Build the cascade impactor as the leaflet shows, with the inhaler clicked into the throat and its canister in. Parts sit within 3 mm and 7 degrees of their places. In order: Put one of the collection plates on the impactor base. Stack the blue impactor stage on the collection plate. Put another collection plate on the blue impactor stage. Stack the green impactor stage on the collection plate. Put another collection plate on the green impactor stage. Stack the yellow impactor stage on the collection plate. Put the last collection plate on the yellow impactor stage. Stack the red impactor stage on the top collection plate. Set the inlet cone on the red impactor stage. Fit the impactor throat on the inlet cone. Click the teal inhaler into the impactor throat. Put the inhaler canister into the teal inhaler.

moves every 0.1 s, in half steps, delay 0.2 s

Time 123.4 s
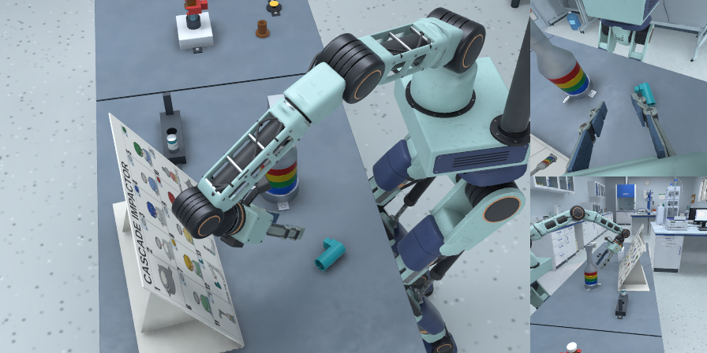C548 R495793484551571548575490435055e524709499

R533536468
R513530486
R503518495
hold
R499504502
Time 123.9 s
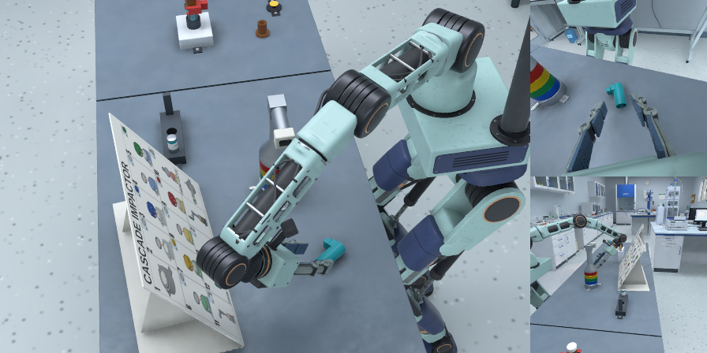C548 R507801471555567551572493431055e526720492

hold
R500502500
hold
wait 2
R508508507502500501494
R517516515
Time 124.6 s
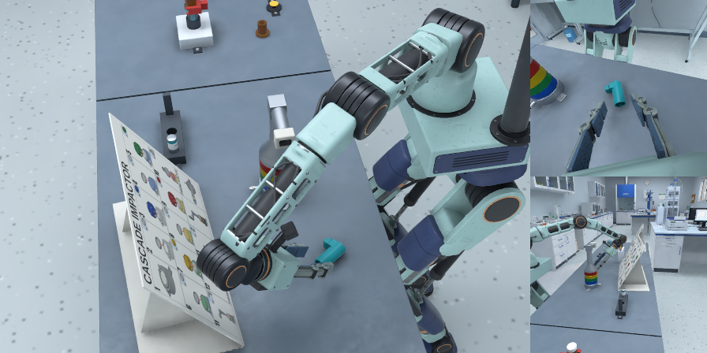C548 R507802471555567550572492431055e526721492

R523522520499500502500
R523524520
R519522516
R512516512
R508508507
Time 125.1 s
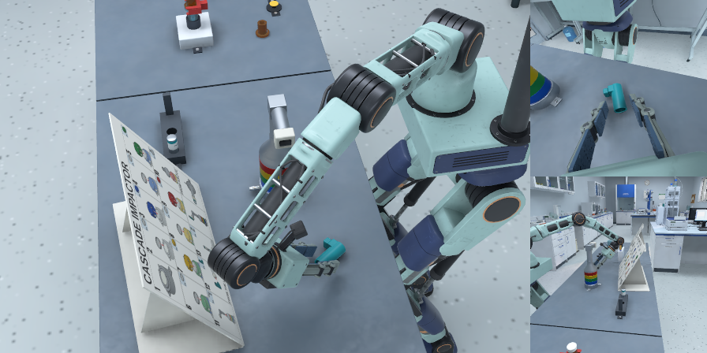C548 R511806475555567550572493431049e528716492

hold
hold
hold
R500500500500500500460
R500500500500500500460
R500500500500500500460
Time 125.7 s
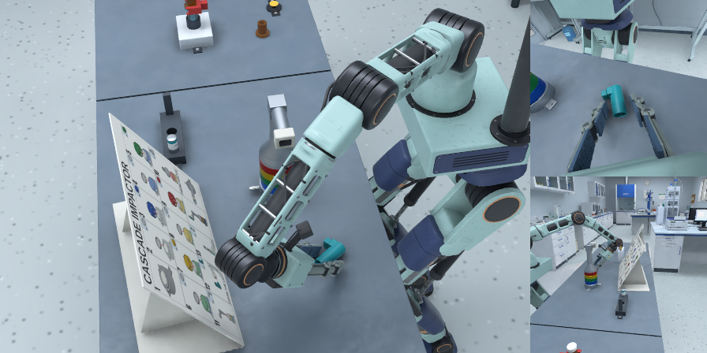C548 R513809476554567550572493431049e529715492

R500500500500500500460
R500500500500500500470
hold
Re511504490
Re523508481
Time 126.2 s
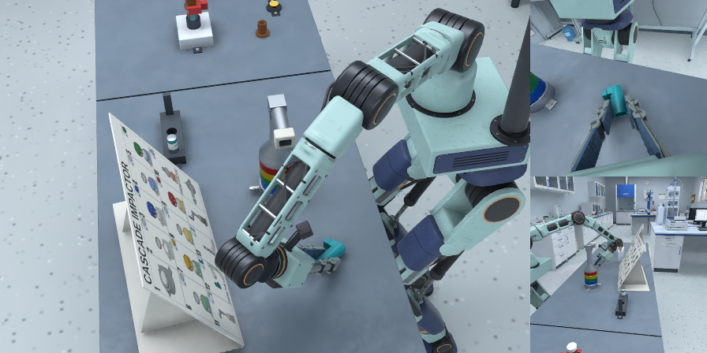C548 R513809476554567550572493431027e529715492

R500500500e530514473
Re535516472
R500500500500500500500e533518475
Re530522476
Re532524477
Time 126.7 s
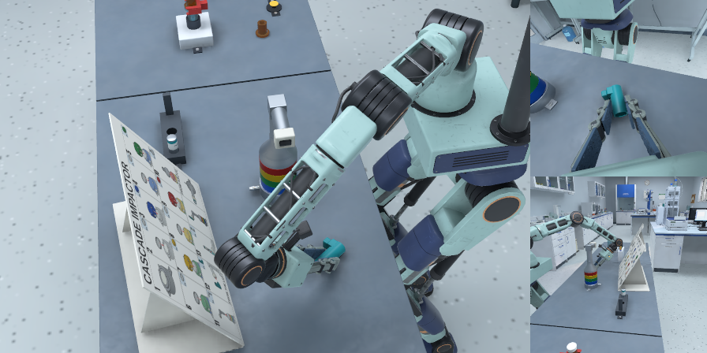C548 R513809476555567550572493431027e535717487

Re528524479
R502486501
R500470500
R498462499496502511500
R498464496491504523500
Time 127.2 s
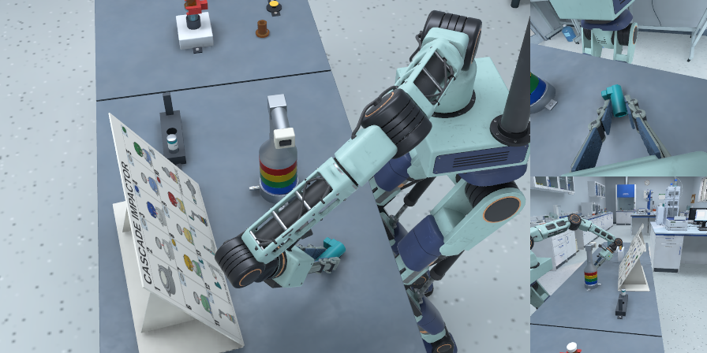C548 R513808476555567550572493431027e543722482

R498470496487504530500
R497480494485504533500
R497488494483504534500
R497490494483504534500
R497490494483506534500e572444516
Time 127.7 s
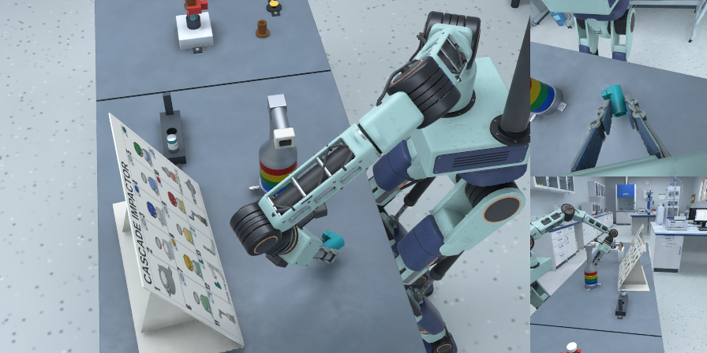C548 R513799475539583539569502428027e557700485

R496490491483506534500
R496488491483506534500
R496490491481506533500
R498490492482506531500
R499490490482506531500
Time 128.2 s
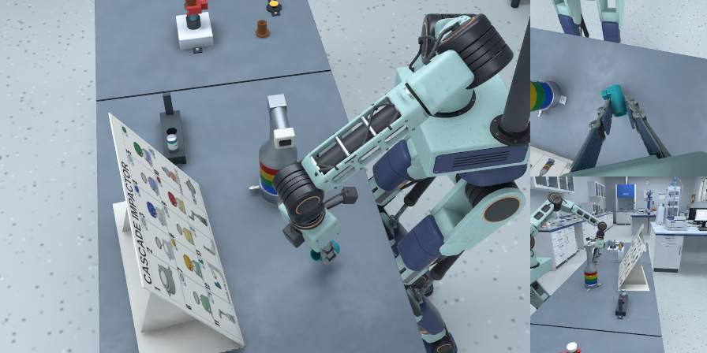C548 R512797473514596524563510423027e572688490

R497490489479506532500
R497490489479508532500
R497490489477508531500e559478530
R495492488478506529500e556484528
R495492488477506531500e547484530
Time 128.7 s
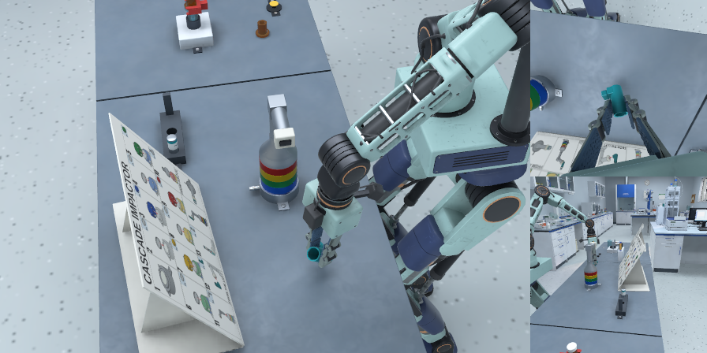C548 R511794471486599505554512417027e588678499

R495492488477506531500
R498492487476506530500
R496492486477506528500
R496494484477506528500
R498498480475506527500
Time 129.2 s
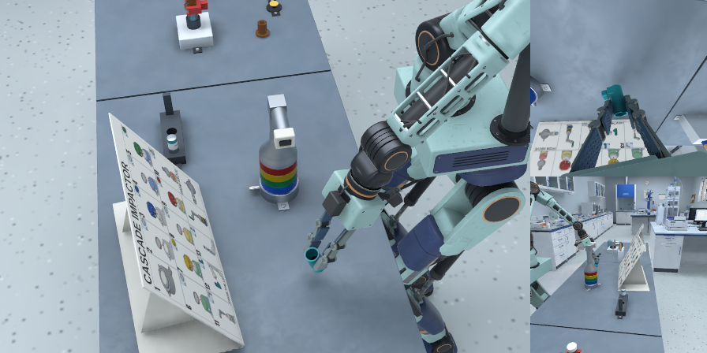C548 R510792468458590487546508411027e600673507

R497516482480504523500
R496536486487502514500e463508476
R499538490494500506500e467512474
R502528497497500501500e475508483
R500514500
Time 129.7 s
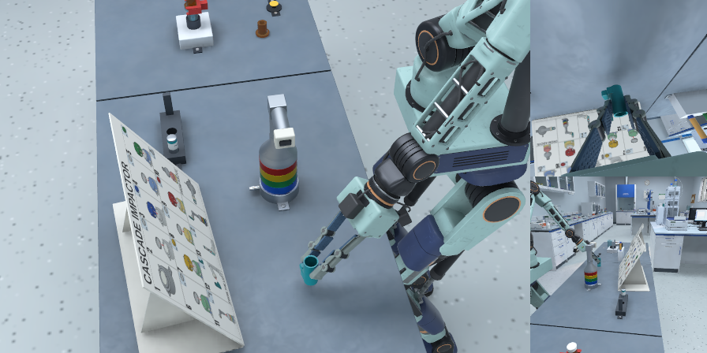C548 R509795464439575474540501408027e598673507

R500506500
R500504500
hold
hold
hold
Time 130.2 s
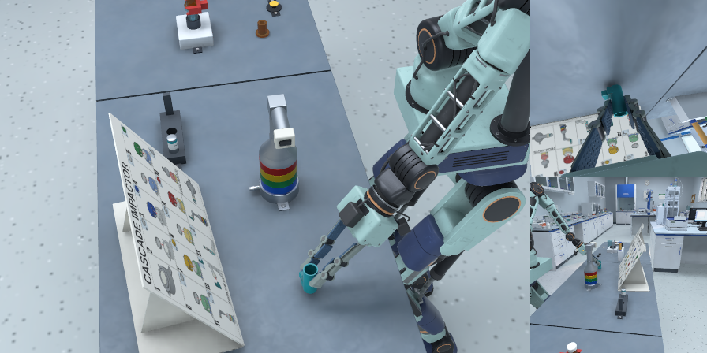C548 R509800463439574473540500408027e594674505

R500508500
R500514500
R500516500
R500512500
R500508500
hold
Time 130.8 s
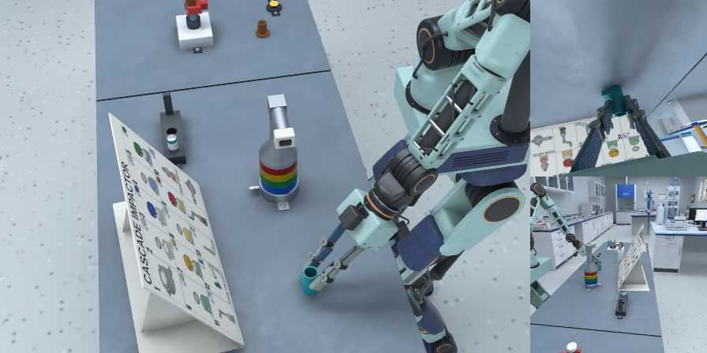C548 R509802463439574473540500408027e593675503

hold
R500508500501500498525
hold
hold
R500500500
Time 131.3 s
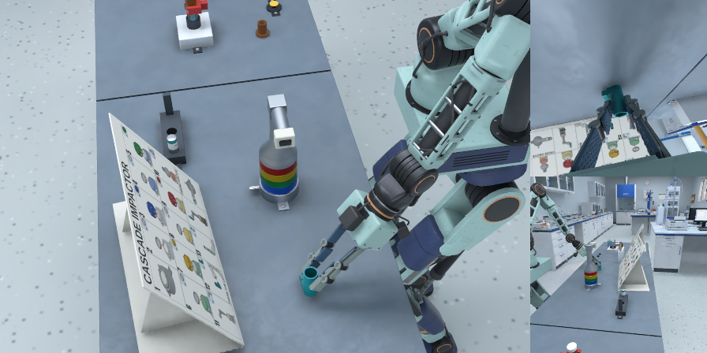C548 R509803463439574473540500408035e592676502

hold
hold
Re492496502
Re477490507
Re463486511
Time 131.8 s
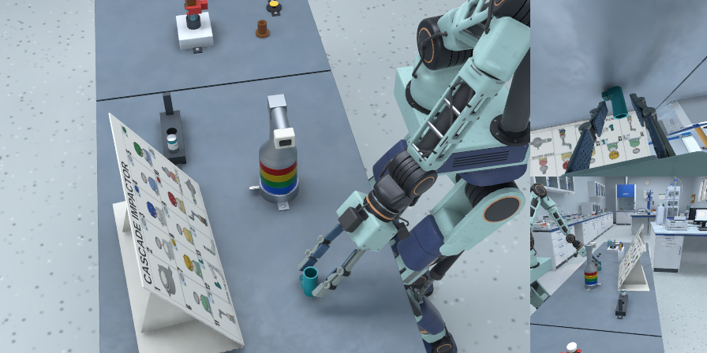C548 R509803463439574473540500408052e592675502

Re456484511
Re453486512
Re452486514
Re450488515
Re449490516
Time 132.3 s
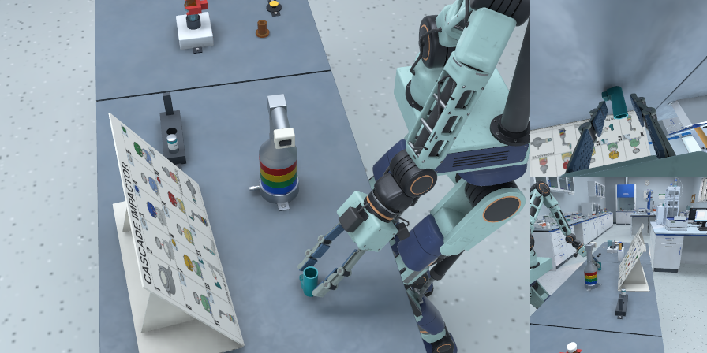C548 R509803463439574473540500408052e580671506

Re449492516
Re449494516
Re449496516
Re449498516
Re449500516
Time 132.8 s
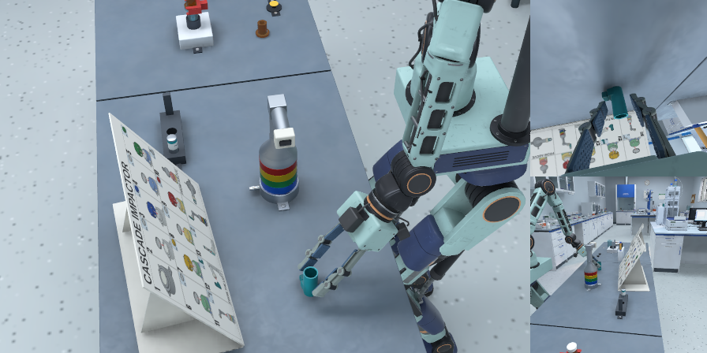C548 R509803463439574474540501408052e566669510

Re449502516
R501502498e449504516
Re448506518
Re448508518
R500496500e451506520
